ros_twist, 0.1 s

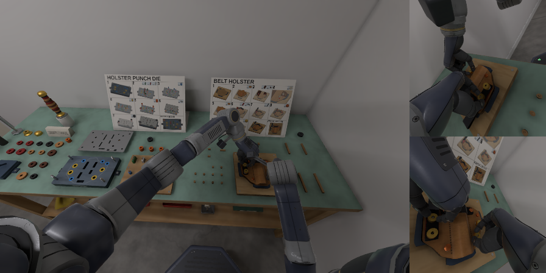R 435 -255 47, 1 1 -100, 80 -61 0, 1, tips 14 36 123, 17 60 124, 7 45 63, -10 42 57, -22 41 51. L 489 -156 51, 0 -1 -100, 50 87 -1, 2, tips 17 -36 123, 16 -63 125, 6 -44 63, -10 -42 56, -22 -41 51. Base. Head 3 48. Camera 114 4 640, 67 3 -75, 5 -100 0

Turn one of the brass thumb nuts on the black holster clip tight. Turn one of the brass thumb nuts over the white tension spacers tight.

right_twist: {linear: {x: -0.003, y: -0.003, z: 0.001}, angular: {x: 0.00, y: 0.00, z: 0.00}}
right_gripper: {position: 0.000}
right_thumb: {thumb_x: 0.000, thumb_y: 0.000, thumb_z: 0.000}
right_index: {index_x: 0.002, index_y: -0.014, index_z: -0.009}
right_middle: {middle_x: 0.000, middle_y: 0.000, middle_z: 0.000}
right_ring: {ring_x: 0.000, ring_y: 0.000, ring_z: 0.000}
right_little: {little_x: 0.000, little_y: 0.000, little_z: 0.000}
left_twist: {linear: {x: -0.003, y: -0.002, z: 0.001}, angular: {x: 0.00, y: 0.00, z: 0.00}}
left_gripper: {position: 0.000}
left_thumb: {thumb_x: -0.007, thumb_y: 0.021, thumb_z: 0.005}
left_index: {index_x: -0.008, index_y: -0.019, index_z: 0.005}
left_middle: {middle_x: 0.000, middle_y: 0.000, middle_z: 0.000}
left_ring: {ring_x: 0.000, ring_y: 0.000, ring_z: 0.000}
left_little: {little_x: 0.000, little_y: 0.000, little_z: 0.000}
cmd_vel: {linear: {x: 0.000, y: 0.000}, angular: {z: 0.00}}
head: {pan: 0.00, tilt: 0.00}
